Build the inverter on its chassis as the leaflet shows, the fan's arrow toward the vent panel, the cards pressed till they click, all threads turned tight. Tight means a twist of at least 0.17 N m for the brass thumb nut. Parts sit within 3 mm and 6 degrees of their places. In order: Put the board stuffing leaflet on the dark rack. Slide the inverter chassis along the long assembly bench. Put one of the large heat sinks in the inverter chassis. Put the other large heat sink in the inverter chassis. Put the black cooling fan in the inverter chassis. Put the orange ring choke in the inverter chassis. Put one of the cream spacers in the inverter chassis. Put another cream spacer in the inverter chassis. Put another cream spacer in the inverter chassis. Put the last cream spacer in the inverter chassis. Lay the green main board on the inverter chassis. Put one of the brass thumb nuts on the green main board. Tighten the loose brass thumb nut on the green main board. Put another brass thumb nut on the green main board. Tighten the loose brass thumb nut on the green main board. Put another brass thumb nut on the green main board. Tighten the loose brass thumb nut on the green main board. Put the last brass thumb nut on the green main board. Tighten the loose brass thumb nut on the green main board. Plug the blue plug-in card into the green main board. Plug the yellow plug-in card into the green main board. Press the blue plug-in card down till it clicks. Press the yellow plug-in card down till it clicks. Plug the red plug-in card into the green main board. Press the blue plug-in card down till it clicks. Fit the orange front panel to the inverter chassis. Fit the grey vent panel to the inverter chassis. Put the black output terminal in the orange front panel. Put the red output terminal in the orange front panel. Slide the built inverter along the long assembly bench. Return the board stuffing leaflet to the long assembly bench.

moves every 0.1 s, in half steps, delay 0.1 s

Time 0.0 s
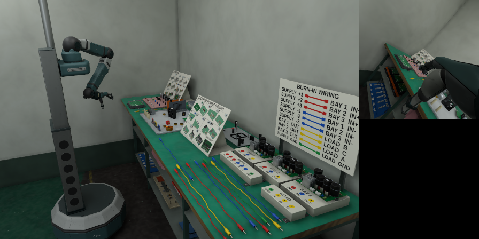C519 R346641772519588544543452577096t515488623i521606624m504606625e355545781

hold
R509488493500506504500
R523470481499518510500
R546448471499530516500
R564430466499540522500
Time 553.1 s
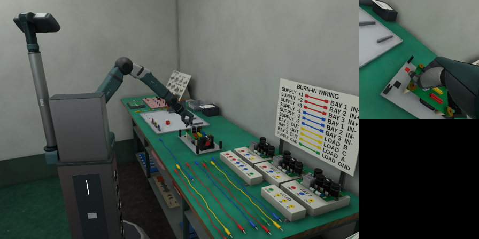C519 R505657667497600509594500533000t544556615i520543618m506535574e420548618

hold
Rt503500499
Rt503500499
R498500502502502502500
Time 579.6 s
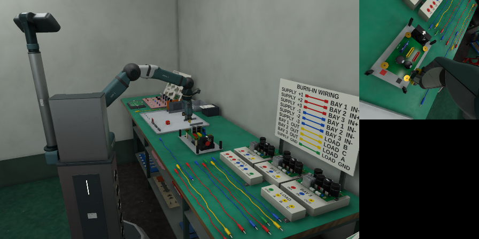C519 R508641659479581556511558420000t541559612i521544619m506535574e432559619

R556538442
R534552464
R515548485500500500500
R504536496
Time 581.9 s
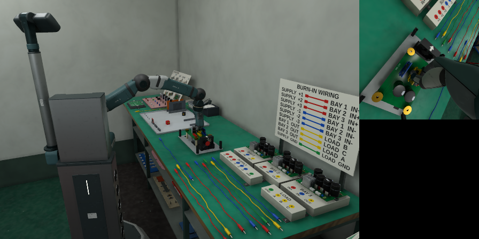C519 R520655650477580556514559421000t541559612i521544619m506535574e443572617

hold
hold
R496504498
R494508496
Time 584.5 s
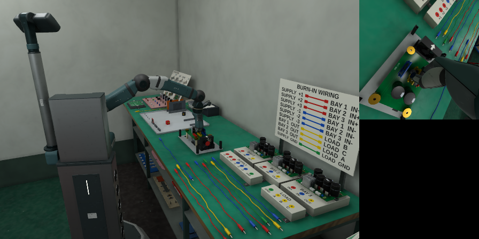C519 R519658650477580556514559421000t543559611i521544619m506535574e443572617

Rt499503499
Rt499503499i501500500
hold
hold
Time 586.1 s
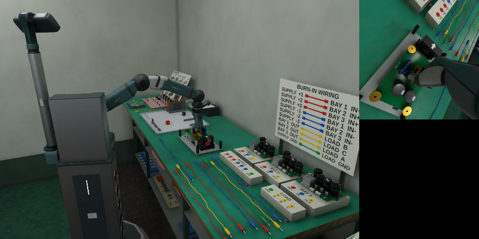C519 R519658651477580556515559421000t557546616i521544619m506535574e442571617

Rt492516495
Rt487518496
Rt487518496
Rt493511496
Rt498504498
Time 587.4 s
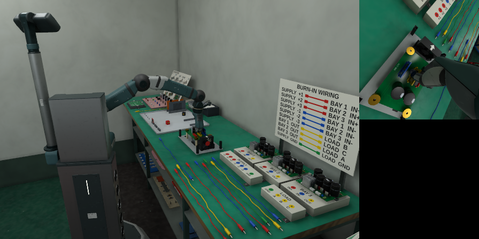C519 R520658650478580556513559421000t544561613i521545619m506535574e443572617

Rt500501500
hold
hold
Rt501497502
Rt500497502
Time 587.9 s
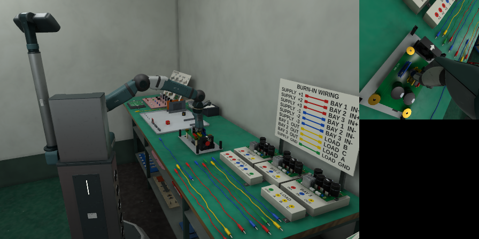C519 R520658650478580556513559421000t545561613i521545619m506535574e443571617

hold
Rt500498501
hold
hold
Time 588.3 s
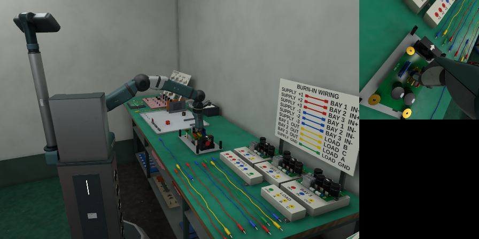C519 R520658650478580556513559421000t546559614i521545619m506535574e443572617

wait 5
R498500502
hold
Rt501498501
Rt501499500
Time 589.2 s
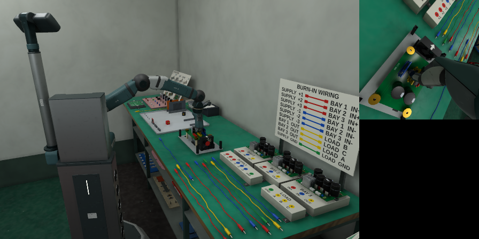C519 R519658650478580556513559421000t547558615i521544619m506535574e443571617

Rt501499500
Rt511497498
R500498500
R498494500
R498478500t504499499
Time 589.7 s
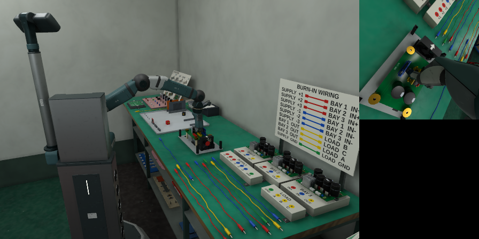C519 R519658650478580556513559421000t556556613i521544619m506535574e443571617

R498460502t504498498
R493452508t504498498
R481456521t499500499
R459472547500500498500t492503501
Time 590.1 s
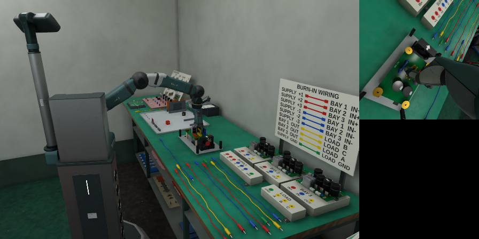C519 R518650651478580556513559421000t560554611i521544619m506535574e441568617

R437488570t488504501
R424496583498500498500t490504500
R422498587500500496500t493503499
R422498587500498496500
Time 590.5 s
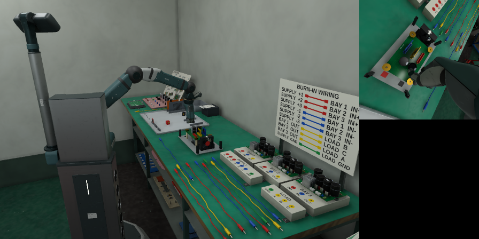C519 R503647669480581556515559420000t547559612i521544619m506535574e430559624

R422498585t498501500
R422500585500498498500
R422500585500498496500
R422500585
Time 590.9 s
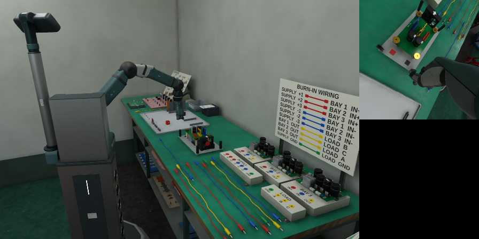C519 R488647685481581555517558421000t546560612i521544619m506535574e423556629

R424500585500498498500
R424500587502496498500
R422498585502496496500
R422498585
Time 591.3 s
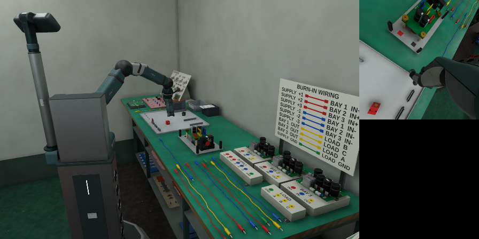C519 R472647703481581556520558421000t545560612i521544619m506535574e416554636

R424500585502498498500
R424508585502498498500
R426518581502498498500
R431532578502498498500
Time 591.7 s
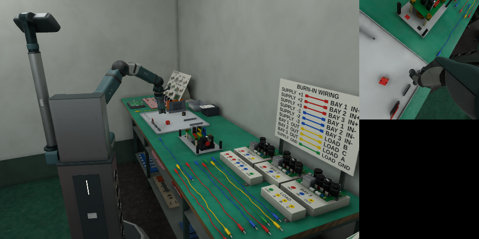C519 R454649723482581556522559422000t545560612i521544619m506535574e407557646

R437546570502500498500
R448550559502500498500
R459546547
R470534532
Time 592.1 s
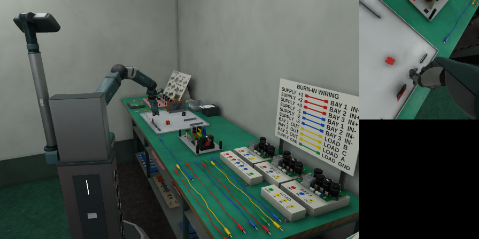C519 R443657735483580557522560423000t545560612i521544619m506535574e405562653

R481524521
R491510509502500498500
hold
hold
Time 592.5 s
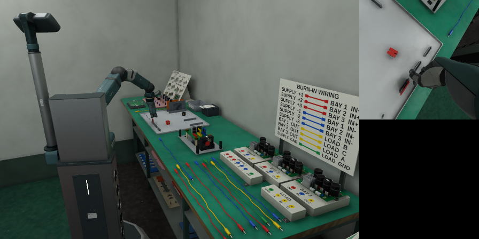C519 R440662739483580558523560424000t545560612i521544619m506535574e403566657

R500500498500500500500
Rt493500502i500499499
Rt505489505
Rt505489505
Rt505491503
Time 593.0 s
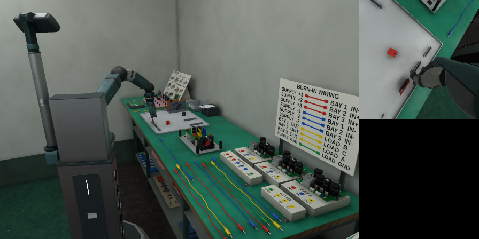C519 R440662739483580558523560424000t545555615i521543618m506535574e403565657

Rt505497500
Rt505499499
hold
Rt505500498
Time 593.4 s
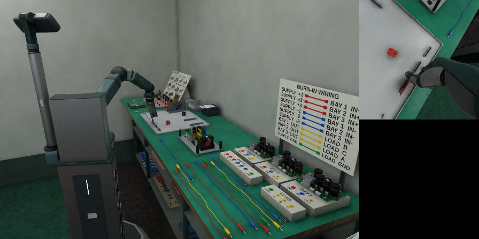C519 R440661739483580558523560424000t552549616i521543618m506535574e403565657

Rt505501498
Rt505501498
Rt504501498
Rt504501498
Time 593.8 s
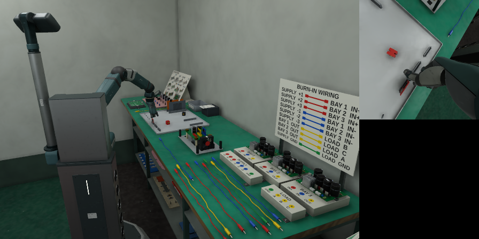C519 R440661739483580558523560424000t557550614i521543618m506535574e403565657

Rt504500498
R498500504t500499500
R491506519t500499500
R480514537500498500500
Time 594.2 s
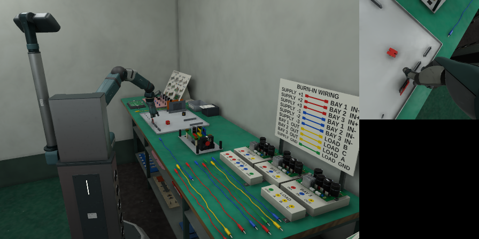C519 R439662740483580558523560424000t561550612i521543618m506535574e403567658

R473520548
R473524548t500501500
R482532533
R493538514500500500500
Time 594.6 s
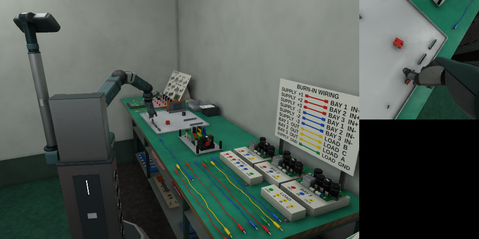C519 R435665748482580558523560424000t561550612i521543618m506535574e402573663

R502534502t500499500
R504524500t500499500
R502514500
hold
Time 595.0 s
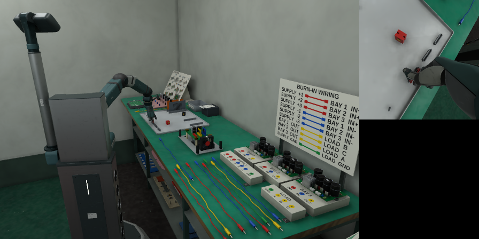C519 R434673750482580557523560424000t561550612i521543618m506535574e402578666

Rt500501500
Ri500500499
Rt487509500
Rt485511500
Rt485510499
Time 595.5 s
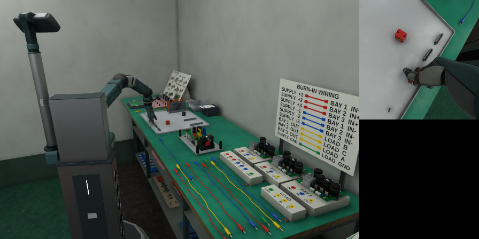C519 R434673750482580558523560424000t554554613i520543617m506535574e402578666

Rt486507499i499501501
Rt487504500
Rt487501501i499501502
Rt487499502i500501502
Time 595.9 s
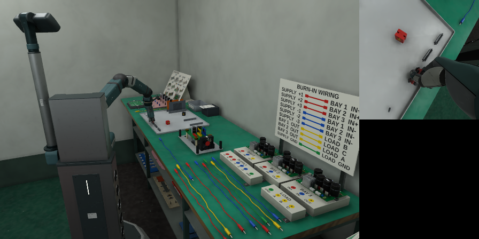C519 R434673750482580558523560424000t541561613i520544618m506535574e402578666

R500502500t487498503i501500501
Rt486497503i501499500
Rt486496503
Rt488496503
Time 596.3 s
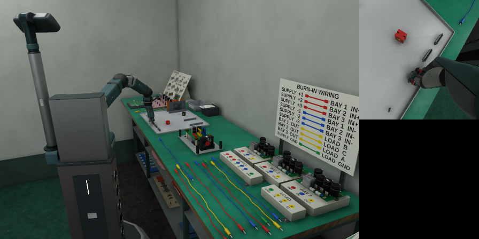C519 R434673750482580558523560424000t540559613i520543619m506535574e402578666

hold
hold
R500494502
R500488502
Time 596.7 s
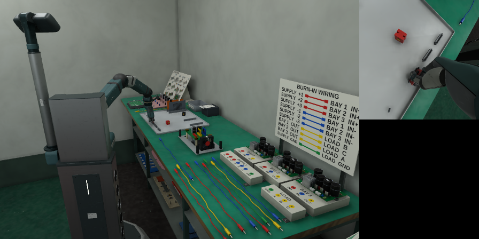C519 R434673750482580558523560424000t540557613i520542618m506535574e402578665

R502482502
R502476498
R511466485
R522456469
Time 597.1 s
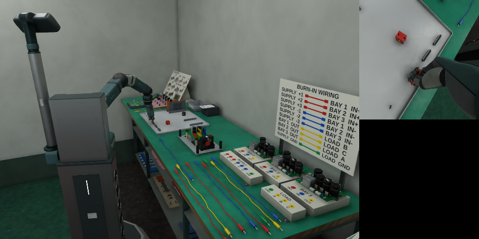C519 R434668750482580558523560424000t540557613i520542619m506535574e402575664

R537440448498498502500
R549432433
R559436420498500502500
R564448412496500502500
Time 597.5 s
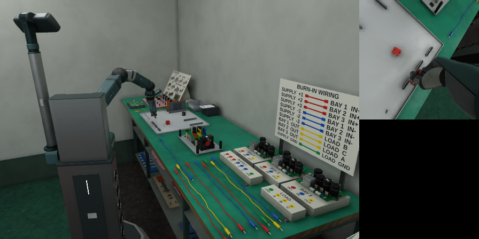C519 R443656738482580557524560423000t540557613i520542619m506535574e405563654

R566468408496500504500
R568484404
R571494402498502502500
R571498402498504504500
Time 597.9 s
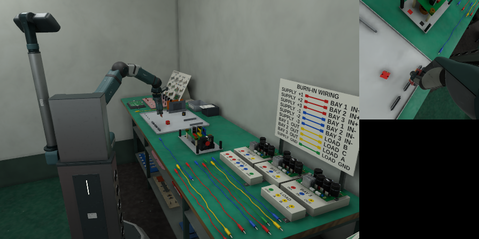C519 R455650721481581555523559422000t540557613i520542619m506535574e408557646

R571500402498504504500
R571502402498504504500
R571500402498504504500
R571500402498504504500
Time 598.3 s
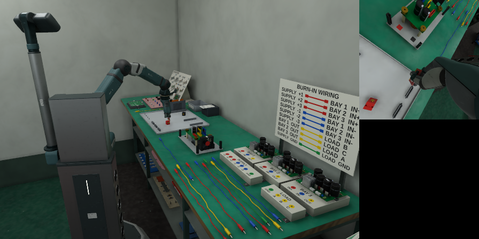C519 R472650697480581555519558421000t540557613i520542619m506535574e416553634

R570500404498504504500
R570500404500506504500
R571500402500506504500
R571500402500504504500
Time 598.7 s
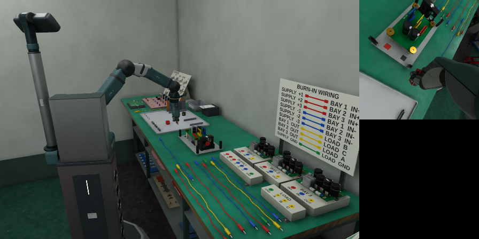C519 R487650676480581555515558420000t540557613i520542619m506535574e423553625

R570500404500504504500
R568502408500504502500
R560506418500504502500
R549510431500502502500
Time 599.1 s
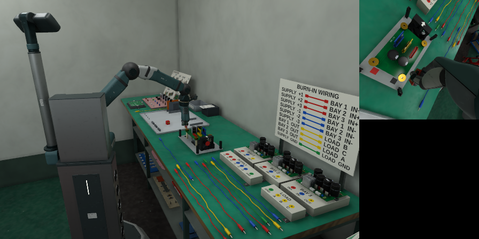C519 R502650656479581555511558419000t540557613i520542619m506535574e431557617

R533512454500502502500
R520512473
R509508489
hold
